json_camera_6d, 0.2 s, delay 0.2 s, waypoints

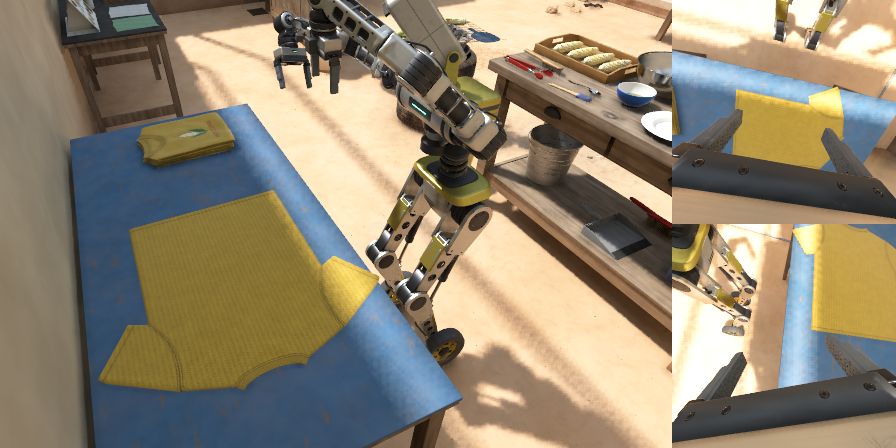R -138 -482 1610, 18 98 11, -71 21 -67, 110. L -30 -376 1213, 0 76 65, 42 59 -69, 110. Base. Camera 1795, 0 -76 -65
{"right": {"position": [-0.138, -0.482, 1.610], "rotation": [0.682, -0.042, -0.730, -0.708, 0.209, -0.674], "gripper": 0.110}, "left": {"position": [-0.030, -0.376, 1.213], "rotation": [0.907, -0.275, 0.318, 0.420, 0.591, -0.689], "gripper": 0.110}, "base": [0.000, 0.000, 0.000]}

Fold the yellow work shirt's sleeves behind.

{"right": {"position": [-0.165, -0.381, 1.617], "rotation": [0.410, -0.087, -0.908, -0.871, 0.259, -0.418], "gripper": 0.110}, "left": {"position": [-0.030, -0.376, 1.212], "rotation": [0.907, -0.275, 0.318, 0.420, 0.591, -0.689], "gripper": 0.110}, "base": [0.000, 0.000, 0.000]}
